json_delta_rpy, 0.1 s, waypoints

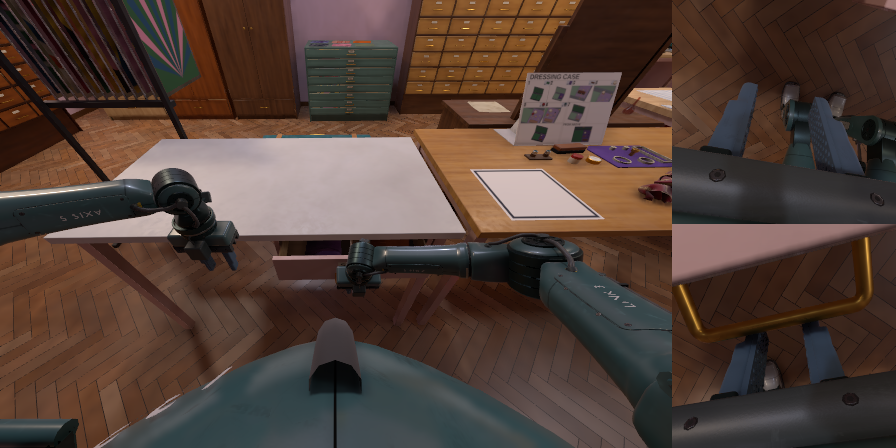R 443 -59 683, 19 0 -98, 1 -100 0, 28. L 410 261 861, 0 0 -100, 1 -100 0, 42. Base. Head 0 45. Camera 110 0 1293, 71 0 -71, 0 -100 0

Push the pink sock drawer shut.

{"right": {"position": {"x": 25.9, "y": -0.4, "z": 1.8}, "rotation": {"roll": 0.1, "pitch": -0.7, "yaw": -0.3}}, "left": {"position": {"x": -0.7, "y": -0.1, "z": 0.6}}, "base": {"forward": -0.3, "left": 0.1, "turn_left": 0.0}}
